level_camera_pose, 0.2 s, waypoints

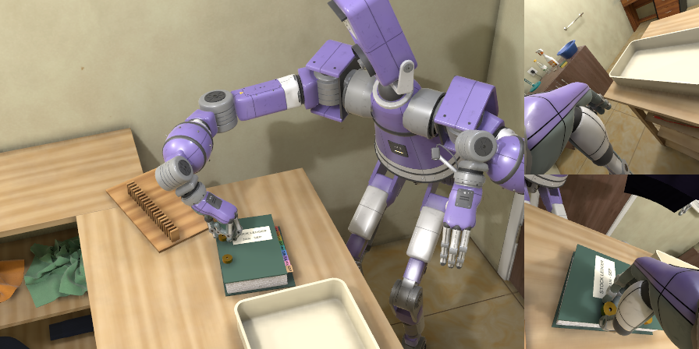R -143 1313 1415, 0 100 0, 98 0 -21, 19, tips 15 27 125, 24 60 126, 7 63 126, -10 40 66. L 372 1173 1218, 0 100 0, 33 0 94, 96, tips 15 12 123, 21 -106 124, 4 -106 125, -13 -107 122. Base. Camera 1378, -2 62 78, 100 4 0
R464828604500600500598500479019t500500500i500500500m500500500r500500500 L593793555500600500533500594096t500500500i500500500m500500500r500500500 B500500500

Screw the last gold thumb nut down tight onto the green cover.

R464828604500600500598500479003t500511498i500497499m499494499 L593793554
